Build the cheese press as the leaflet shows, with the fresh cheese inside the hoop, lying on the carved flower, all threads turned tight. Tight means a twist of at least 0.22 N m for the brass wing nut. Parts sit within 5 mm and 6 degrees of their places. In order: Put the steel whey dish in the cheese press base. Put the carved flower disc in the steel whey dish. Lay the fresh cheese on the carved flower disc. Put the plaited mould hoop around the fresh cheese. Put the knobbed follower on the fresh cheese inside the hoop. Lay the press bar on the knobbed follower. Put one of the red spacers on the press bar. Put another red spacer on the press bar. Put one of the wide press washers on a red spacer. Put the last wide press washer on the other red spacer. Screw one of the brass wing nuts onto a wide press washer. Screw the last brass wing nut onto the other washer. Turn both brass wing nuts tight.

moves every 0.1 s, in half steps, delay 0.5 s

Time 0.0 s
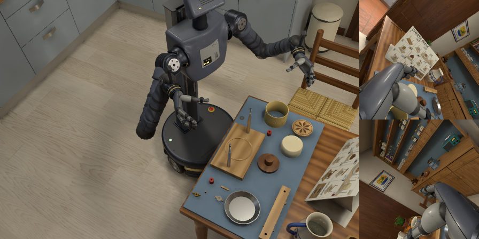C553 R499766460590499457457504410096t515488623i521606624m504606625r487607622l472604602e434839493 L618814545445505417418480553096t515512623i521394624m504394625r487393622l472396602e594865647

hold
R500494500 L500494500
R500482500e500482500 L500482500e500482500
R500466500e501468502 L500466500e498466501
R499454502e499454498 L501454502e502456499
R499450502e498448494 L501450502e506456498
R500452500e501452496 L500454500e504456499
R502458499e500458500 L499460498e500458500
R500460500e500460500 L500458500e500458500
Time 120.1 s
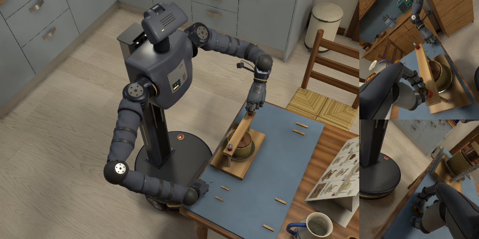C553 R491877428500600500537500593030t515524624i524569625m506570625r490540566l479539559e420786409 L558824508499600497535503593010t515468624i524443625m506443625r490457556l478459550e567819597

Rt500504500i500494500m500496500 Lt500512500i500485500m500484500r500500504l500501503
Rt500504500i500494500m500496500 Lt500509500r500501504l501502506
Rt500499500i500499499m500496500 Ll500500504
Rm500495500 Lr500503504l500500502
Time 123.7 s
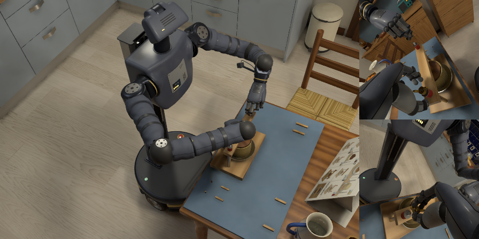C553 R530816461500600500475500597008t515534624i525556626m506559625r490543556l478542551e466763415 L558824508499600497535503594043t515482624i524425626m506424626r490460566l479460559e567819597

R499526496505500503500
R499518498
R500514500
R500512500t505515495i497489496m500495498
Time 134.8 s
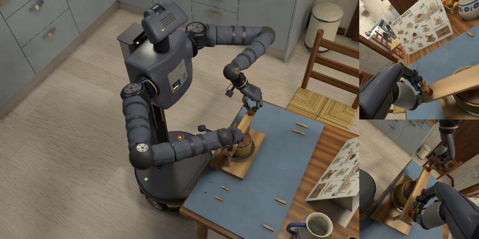C553 R529826461500600500556500583011t515533624i523558624m507561625r490540564l479540558e447761410 L558826509500600501409500541010t516466624i523439626m506445623r490460564l479460558e580784586

R502500501500554500500t504520493i499497499m499488495r500501497l500500498e503476510 L502498499500546500500t500485495i499512496m500501500l500500498
R502500501500554500500l500501498e503514495 L501500498500546500500t499488496i498511497m500499501r500499498l500499498
R502500499500564500500t506520493r500501498l500501498e509542487 L499500496501554502500t498490497i498510497m500498501l500499498
R504500499500576500500t507517494i501500500m500489495r500501498e524542491 L499500498501564502500t498492497i499509497m500497501r500499499
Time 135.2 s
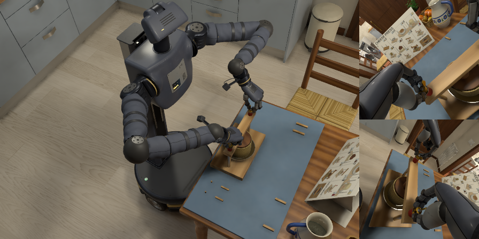C553 R530826461499600499584501554010t514533624i523556623m506561625r490540561l479540555e445750412 L558826509500600500429500571007t516465624i523439626m506447622r490460560l479460555e579784598

R506500498500584500500l500501499 L499500498498570501500t498493498i499508497r499499499l500499499
R506500498500588500500t508516494r499501499l500501499 L499500498498572501500t497494498
R505500496498590501500i500501500r499501499e583488527 L498500499500574500500t496492497r499499499
R503500497498590501500t511517495i499500500 L497500497500574500500t495489496i500510497m500502499r500498499
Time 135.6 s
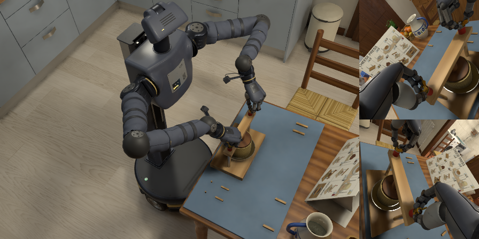C553 R530826462499600500599501513009t512534624i522554623m506561626r490541558l479541552e446751412 L559826509500600501460499592008t517466624i523439626m506448623r491460558l479459552e576782607

R501500498498582501500t507519494m498489496 L495500497500570500500t494488496i500511497
R501500496498568501500t509521493i500497499m498487495r500501500e566494532 L496500499501564502500t493485495i500512496m500503499
R499500496499554502500 L494500500501554502500t496482494i499513496m500503499
R496500495499546502500e539488526 L492500500500544500500t496483494
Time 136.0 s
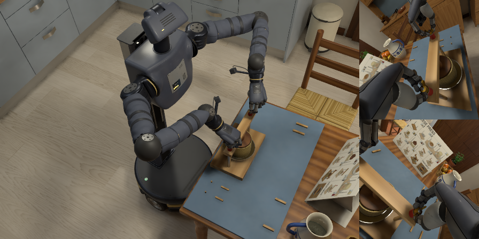C553 R531826462500600500587500452011t510532624i523554623m508562626r490542556l478542551e459752415 L559826508500600500512500599011t519467624i523438626m506445623r490459557l478458551e575782610

R496500495501532502500t514519495m497487495 L492500502502530499500t494484495
hold
Rt515517496i500501500 Lt492485495i500513496m500499500
Lt492486496i501512497m500499501
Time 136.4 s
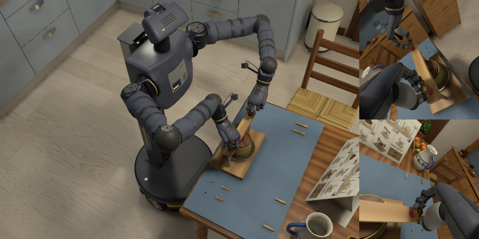C553 R532826461500600500553499415009t503533622i523552622m509562626r490543556l478542551e473751421 L559826507500600499555501584009t523467624i523437626m506448622r490457556l478458551e577784605

Rt514516497i500501501m497488495 Lt492487496m500498501
R498500501500500500500 L498498501500500500500t492488496i501511497
hold
R498500499m497487495 L496500501t491487496
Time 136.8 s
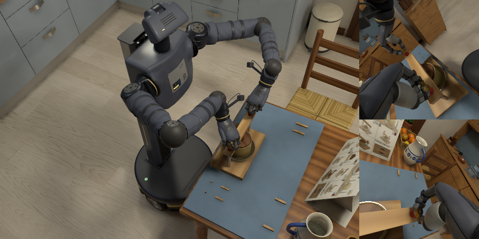C553 R532826461501600500543499410008t502534622i523552622m509563626r490543556l478542551e475750424 L559826507500600499564501577008t525466624i522437626m506449622r490457556l478458551e578785602

hold
hold
R498500501500500500500 L500500500500500500500
hold
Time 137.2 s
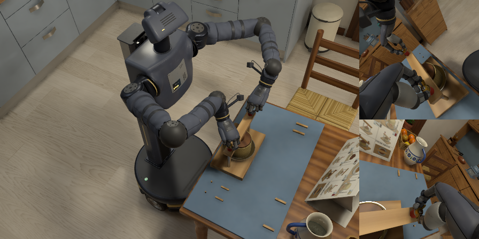C553 R532826462502600500544499410008t502535622i523553623m508563627r490543556l478542551e475750424 L560826507500600498563502578010t526467624i523437627m506447623r490457556l478458551e577785603

hold
R499500498
R499500498501500502500t514514497m498487495 L496500501502500499500t492488497i499510497m500499501
R497502497499488504500t512504500i501508502m499495497r500498502l500499501 L492500502504490499500t493497499i500502498m500492502r500502502l501501502
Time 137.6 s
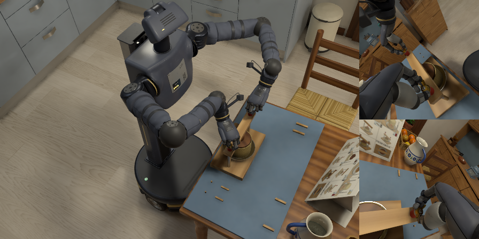C553 R532826462502600500544499410008t502535622i523553623m507563627r490543556l478542551e475750423 L560826507499600498562502578010t526467624i523437627m506447623r490457556l478458551e577785603

R496502495499474504500t512490501i501517502m499506498r500499504l501498505 L491500505504476501500t491509500i501492499m500482502r500502506l500501503
R496502495501468502500t511484502i501520502m500512499r500498506 L493500504502468501500t491514500i501488499m500480502l500501505
R497500497501466502500t509485501i500514501m499513499l500499504 L492500502500466500500t491515500i501487500r500501504l500501504
R498498501500466500500t508488500r500500502 L496500501499464498500t494511500i501491500r500500502
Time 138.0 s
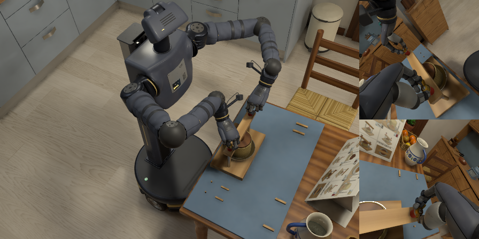C553 R532826462502600500545499411008t502535622i523553623m507563627r490543556l478542551e475750423 L560826507500600498561501579010t525467624i523437627m506447623r490457556l478458551e577785603

R501500502500464500500t503496500m499502500r500500502l500500502e466498485 L502500501500464500500t498503500i500498500r500500502l500500502
R501500502500464500500t500500501r500500502 L502500501498464501500t501499500r500500502l500500502
R500492500500470500500t499502501r500500502l501500502 L501492502500470500500r500500502
R498476499t499502500r500500502 L499476502500484500500r500500502
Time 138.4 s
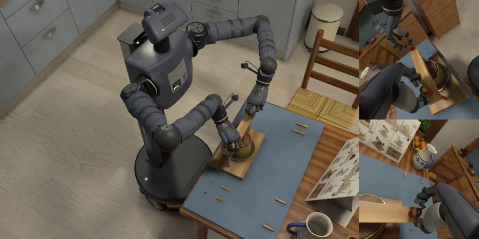C553 R531826461499600500565500424038t513520624i524573625m507574625r490541562l478540556e469751419 L558826507500600500542500591038t516480624i524426625m506427625r490459562l478460556e577784607

R498462494499494498500 L499464517496496495500
R495452485496490493500l500499501 L502460548488498489500l501501501e475478568
R491454469490484486500 L507462573480496483500
R483468451487480483500e416506479 L513464586475496480500
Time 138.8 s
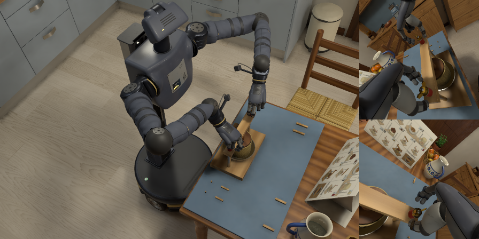C553 R532826461499600499582500443044t515517625i524575626m506576625r490541564l478540558e462751416 L559825508500600500517500599043t515482624i524424625m506425626r490460565l478460558e576783610

R480482435486480481500e401522475 L522468581477496478500
R481486429489480483500e396534479 L535472561482496474500
R484490434489482484500e404534487 L545476539488496472500
R489490449493488490500 L551480524489496472500
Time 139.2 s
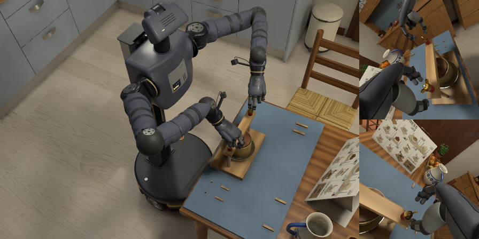C553 R531816457505600496587494451042t515518624i524575626m506576625r490541566l478539559e452748414 L560817516508599491513508599042t515482624i524424625m506425626r490460566l479461559e570779623

R493488469496494495500 L545490518490496474500
R498492488 L522508516492498481500
L502516512495500489500
R500500500500500500500
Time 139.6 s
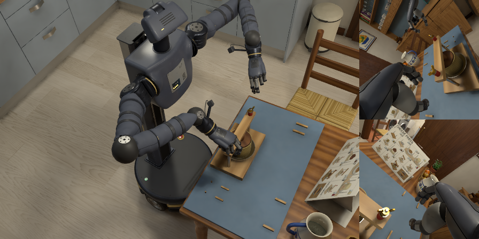C553 R527813442519597488591478466042t515518624i524575626m506576625r490541566l478539560e431754410 L568810530527593477513520597042t515482624i524424625m506425626r490460566l479461559e554776643

hold
hold
hold
L500500500
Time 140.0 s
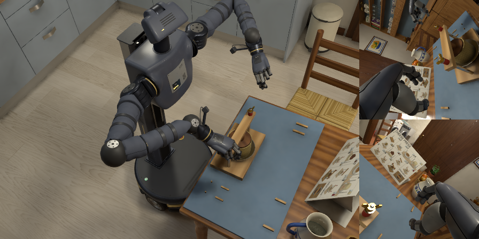C553 R527811438522597487592475469042t515518624i524575626m506576625r490541566l478539560e425756410 L574810533541587472515524596042t515482624i524424625m506425626r490460566l479461559e548775648

hold
hold
hold
hold
hold
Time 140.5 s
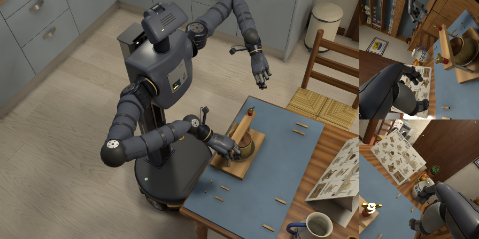C553 R527811438522597487592475469042t515518624i524575626m506576625r490541566l478539560e425756410 L574811533541587472515524596042t515482624i524424625m506425626r490460566l479461559e548775648

hold
hold
hold
hold
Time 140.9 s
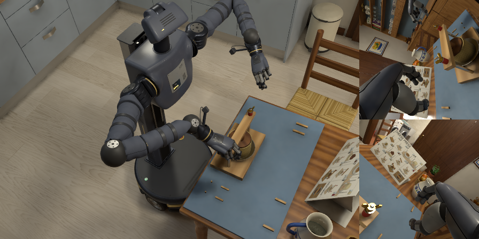C553 R527811438522597487592475469042t515518624i524575626m506576625r490541566l478539560e425756410 L574811533541587472515524596042t515482624i524424625m506425626r490460566l479461559e548775648

hold
hold
hold
hold
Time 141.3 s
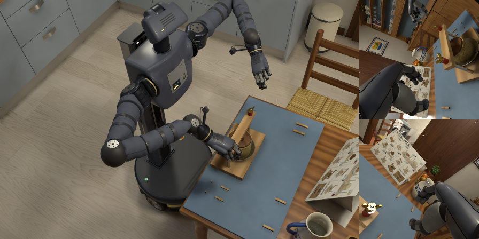C553 R527811438522597487592475469042t515518624i524575626m506576625r490541566l478539560e425756410 L574811533541587472515524596042t515482624i524424625m506425626r490460566l479461559e548775648

done
